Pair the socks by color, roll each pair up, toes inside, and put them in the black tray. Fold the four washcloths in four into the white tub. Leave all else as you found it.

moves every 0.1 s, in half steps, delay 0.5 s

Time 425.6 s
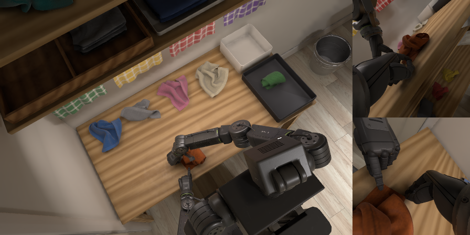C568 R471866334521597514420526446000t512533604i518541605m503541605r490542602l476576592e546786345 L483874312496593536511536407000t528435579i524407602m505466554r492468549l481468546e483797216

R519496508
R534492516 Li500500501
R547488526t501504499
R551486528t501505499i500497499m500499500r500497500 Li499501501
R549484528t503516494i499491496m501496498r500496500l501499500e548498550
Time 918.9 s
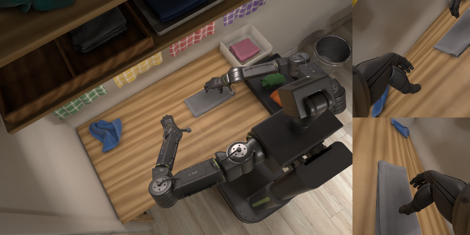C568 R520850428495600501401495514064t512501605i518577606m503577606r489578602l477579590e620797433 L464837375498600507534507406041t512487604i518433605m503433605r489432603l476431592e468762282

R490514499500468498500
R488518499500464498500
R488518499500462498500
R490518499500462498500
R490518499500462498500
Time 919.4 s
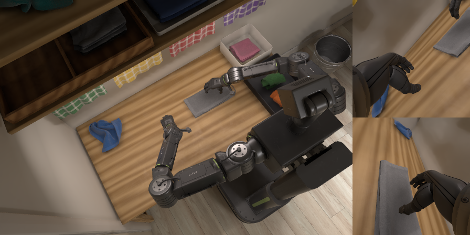C568 R520852428496600501400496509064t512501605i518577606m503577606r489578602l477579590e619797433 L464837375498600507534507406041t512487604i518433605m503433605r489432603l476431592e468762282

R490518499500462498500
R488518499500462498500
R488516499500464498500
R490516497500466498500
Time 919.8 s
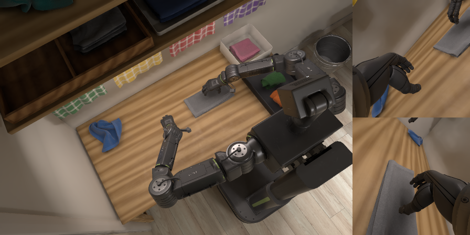C568 R518855427497600500401497487064t512501605i518577606m503577606r489578602l477579590e615794434 L464837375498600507534507406041t512487604i518433605m503433605r489432603l476431592e468762282

R494512497500472498500
R496510498502480500500
R500510500502488500500
R500514500
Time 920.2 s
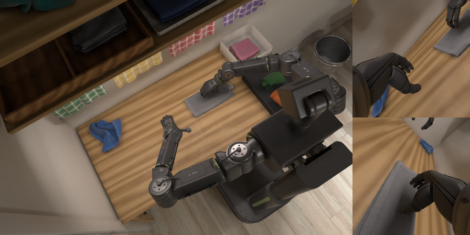C568 R515858427499600500406499465064t512501605i518577606m503577606r489578602l477579590e609794432 L464837375498600507534507406041t512487604i518433605m503433605r489432603l476431592e468762282

R502520500
R502524500
R502526498
R502524498
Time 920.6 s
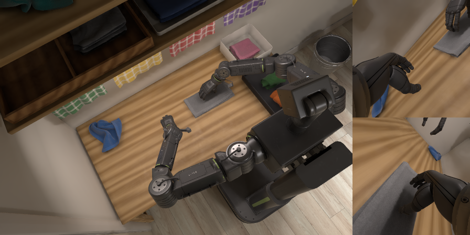C568 R514861427500600500413500451064t512501605i518577606m503577606r489578602l477579590e603795430 L464837375498600507534507406041t512487604i518433605m503433605r489432603l476431592e468762282

R502520498
R504514500
hold
Rm500501500
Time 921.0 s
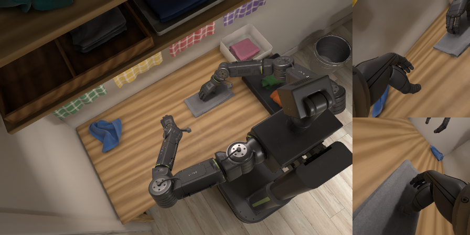C568 R514865427500600500414500449064t512501605i518577606m503577606r489578602l477579590e602797428 L464837375498600507534507406041t512487604i518433605m503433605r489432603l476431592e468762282

hold
Ri499500500
Rt500504500i499496500m500495500r500496500l500496501
hold
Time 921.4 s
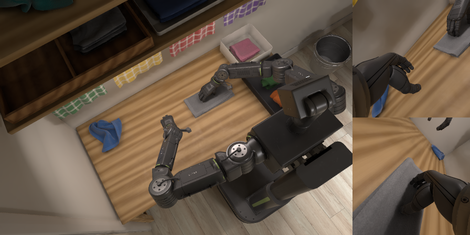C568 R514868427500600500414500449064t513501605i518577605m503577605r489578602l477579590e600799426 L464837375498600507534507406041t512487604i518433605m503433605r489432603l476431592e468762282

Ri500496500
Rt500501500i500499500m500499500r500497500l500498500
Rt500515500i500493500m500496500r500495500l500496500
R504506499t501528497i500486499m500493499
Rt502535494i500482499m500490499r500496500l500498500
Rt502525494i500484498m500489499r500493500l500494500
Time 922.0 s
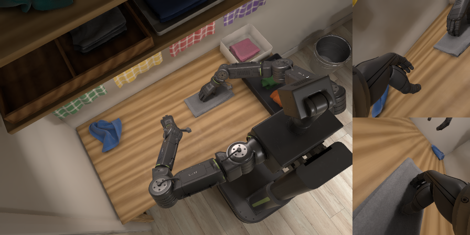C568 R514868427499600500414500449061t513502605i517576605m503575605r489575602l477575591e600799426 L464837375498600507534507406041t512487604i518433605m503433605r489432603l476431592e468762282

Rt501509498m500490500r500489500l500489500
Rt500498501i500493499m500492500r500488500l500488500
Rt500496502i500495500m500495501r500493500l500493500
Rt499492502i500499501m500500501r500499500l500500501
Rt499488502i500504501m500504501r500505500l500505500
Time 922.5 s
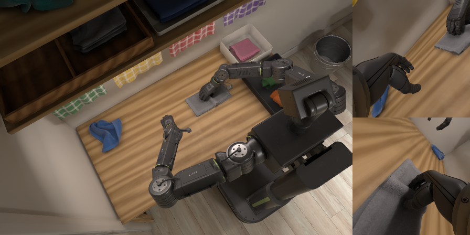C568 R514868427500600500414500449029t513525603i518564605m503568604r489569602l477571591e600799426 L464837375498600507534507406041t512487604i518433605m503433605r489432603l476431592e468762282

Rt499487502i500505501r500506500l500506500
Rt499489502i500505500m500504501
Rt500491501i500505500m500504501
Rt500492501i500505500m500504501
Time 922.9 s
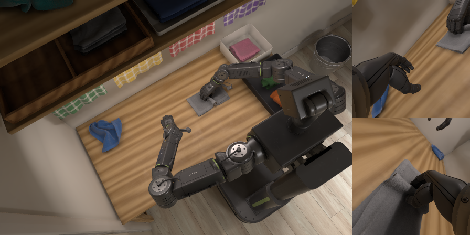C568 R513868427499600500414499449015t514530602i518558604m503558604r489557602l477558592e600799426 L464837375498600507534507406041t512487604i518433605m503433605r489432603l476431592e468762282

hold
Rt500503501i500497501m500496501r500495500l500495500
Rt500505500
Ri500496500m500496500
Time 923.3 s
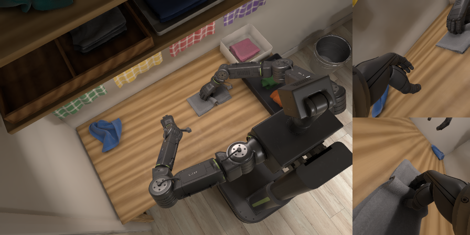C568 R514868427499600500414499449028t512519604i518560605m503561605r489562602l476564592e600799426 L464837375498600507534507406041t512487604i518433605m503433605r489432603l476431592e468762282

Rt501515497i500493499m500496499r500495500l501495500
Rt502525493i500488497m500494498r500495500
Rt503526491i500487496m500493498l500496500
Rt503525489i499485495m500492498r500496500l500497500
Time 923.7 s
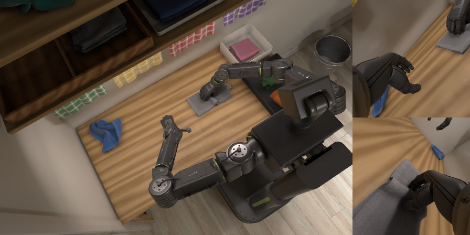C568 R513868427500600500414500449034t512515605i518562605m503562605r489562602l476563592e600799426 L464837375498600507534507406041t512487604i518433605m503433605r489432603l476431592e468762282

Rt503522489i499484495m500492498l500497500
Rm501492498r500497499
Rt503522489i500483494m501491497r500496499l500497500
hold
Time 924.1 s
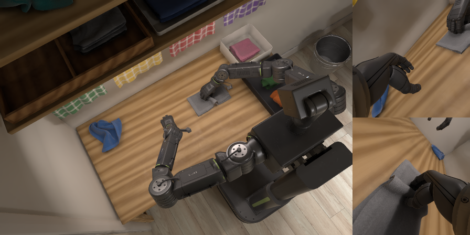C568 R513868427500600500414500449015t513528603i518556605m503556604r489556603l477557592e600799426 L464837375498600507534507406041t512487604i518433605m503433605r489432603l476431592e468762282

Rt503523488i499482494m500490497r501496500l500498500
Rl500498500
hold
Rt503524488i500482493m501490497r500496499l500498500
Ri500481493
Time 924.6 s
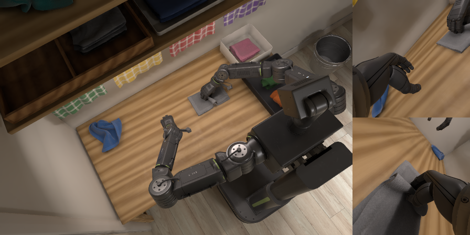C568 R513868427499600500414499449008t514534602i518554605m503554604r489553602l477553592e600799426 L464837375498600507534507406041t512487604i518433605m503433605r489432603l476431592e468762282

Rt503524487m501490496
Rt503525487m501489496r500496499l500499500
hold
Ri499481492
Ri499480492l500499500
Rt503526486
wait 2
R504498500r500497499
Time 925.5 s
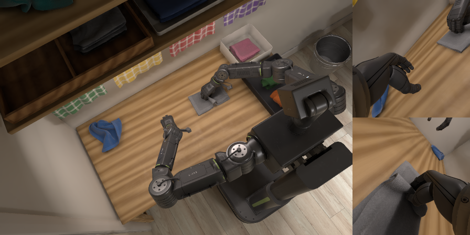C568 R513868427499600500414499449007t514534602i517553605m504553605r489550603l477548592e600799426 L464837375498600507534507406041t512487604i518433605m503433605r489432603l476431592e468762282

R504488500
R504476500
R504466500m500490496r501497499
R504458500
R504456500
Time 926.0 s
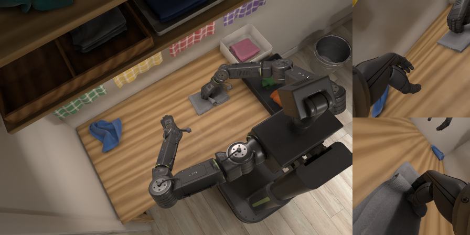C568 R513868427499600500414499449006t513534603i514552605m504552605r489549603l477547592e600799426 L464837375498600507534507406041t512487604i518433605m503433605r489432603l476431592e468762282

R502456498m501490496e506476517
R502458500
R502456500
R502458500r500497500l500499500
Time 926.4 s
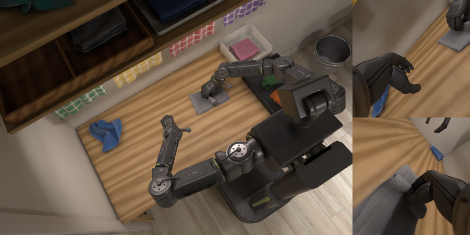C568 R514864427500600500414500449006t513534603i514552605m503551605r489548602l477547592e602797428 L464837375498600507534507406041t512487604i518433605m503433605r489432603l476431592e468762282

R504456500500502500500
R504458500500504500500
R504456500500504500500
R506458501500504500500
